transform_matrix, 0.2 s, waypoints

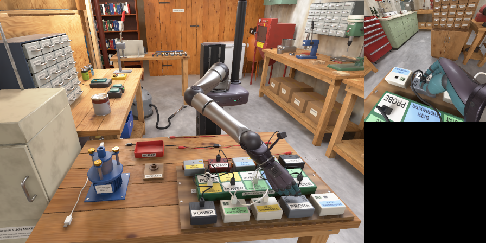R 781 70 92, 10 64 -77, 99 -9 5, 2, tips 15 34 124, 16 58 125, 7 45 63, -10 43 56, -22 42 51. Base. Camera 1284 -422 670, -88 14 -45, 16 99 -1
matrix: 0.037 0.994 0.102 0.781 0.767 -0.094 0.635 0.070 0.641 0.054 -0.766 0.092; gripper: 0.002; thumb: 0.015 0.034 0.124; index: 0.016 0.058 0.125; middle: 0.007 0.045 0.063; ring: -0.010 0.043 0.056; little: -0.022 0.042 0.051
base: 0.000 0.000 0.000

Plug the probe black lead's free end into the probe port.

matrix: 0.045 0.994 0.098 0.781 0.775 -0.096 0.624 0.071 0.630 0.048 -0.775 0.091; gripper: 0.001; thumb: 0.017 0.049 0.119; index: 0.018 0.045 0.120; ring: -0.010 0.043 0.055; little: -0.021 0.041 0.051
